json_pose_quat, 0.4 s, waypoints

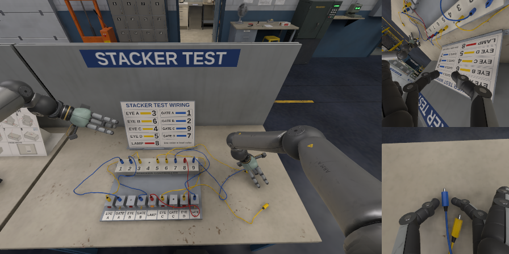R 573 -370 17, 10 -61 -79, -99 -12 -3, 23, tips 0 -21 145, 23 99 132, 0 19 146, -23 103 129. L 614 365 314, 22 -73 -65, 61 62 -49, 23, tips 0 21 145, 23 -102 129, 0 -19 147, -23 -99 133. Base. Head 0 45. Camera 136 3 790, 70 0 -71, 0 -100 0
{"right": {"position": [0.573, -0.370, 0.017], "rotation": [0.206, 0.706, -0.629, 0.253], "gripper": 0.023, "thumb": [0.000, -0.021, 0.145], "index": [0.023, 0.099, 0.132], "middle": [0.000, 0.019, 0.146], "ring": [-0.023, 0.103, 0.129]}, "left": {"position": [0.614, 0.365, 0.314], "rotation": [0.228, 0.259, 0.872, -0.348], "gripper": 0.023, "thumb": [0.000, 0.021, 0.145], "index": [0.023, -0.102, 0.129], "middle": [0.000, -0.019, 0.147], "ring": [-0.023, -0.099, 0.133]}, "base": [0.000, 0.000, 0.000], "head": [0.000, 0.786]}

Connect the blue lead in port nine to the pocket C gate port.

{"right": {"position": [0.573, -0.370, 0.012], "rotation": [0.202, 0.706, -0.630, 0.252], "gripper": 0.001, "thumb": [0.000, -0.013, 0.145], "index": [0.023, 0.103, 0.129], "middle": [0.000, 0.013, 0.147], "ring": [-0.023, 0.102, 0.129]}, "left": {"position": [0.615, 0.365, 0.314], "middle": [0.000, -0.020, 0.147], "ring": [-0.023, -0.102, 0.129]}, "base": [0.000, 0.000, 0.001]}
